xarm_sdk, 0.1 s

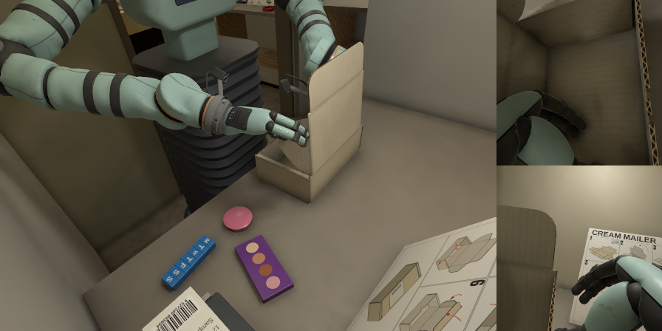R 534 -244 1006, 42 62 -66, 90 -19 39, 40, tips 12 14 104, 18 66 105, 4 66 105. L 487 -86 866, -33 35 -88, -61 63 48, 40, tips 13 -13 105, 18 -66 105, 3 -66 105. Base. Camera 775 -571 1286, -57 52 -63, 74 66 -12
right.set_servo_cartesian([534.3, -244.3, 1006.5, 149.8, -39.8, 98.4])
right.set_gripper_position(417)
right.move_thumb(12.2, 13.8, 104.1)
right.move_index(18.2, 66.0, 105.0)
right.move_middle(3.7, 65.7, 105.1)
left.set_servo_cartesian([486.7, -86.3, 866.2, 151.1, 0.5, -136.2])
left.set_gripper_position(425)
left.move_thumb(12.9, -13.0, 104.5)
left.move_index(17.6, -65.7, 104.7)
left.move_middle(3.2, -66.2, 105.4)
base.move(0.0, 0.0, 0.0)

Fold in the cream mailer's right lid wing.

right.set_servo_cartesian([535.0, -244.1, 1006.0, 149.8, -40.0, 98.8])
right.set_gripper_position(443)
right.move_thumb(15.2, 10.8, 105.1)
right.move_middle(3.6, 65.3, 105.3)
left.set_servo_cartesian([485.0, -84.5, 859.4, 150.4, 0.6, -136.0])
left.set_gripper_position(565)
left.move_thumb(13.0, -13.0, 104.5)
left.move_index(17.8, -88.8, 102.5)
left.move_middle(3.2, -69.4, 106.4)
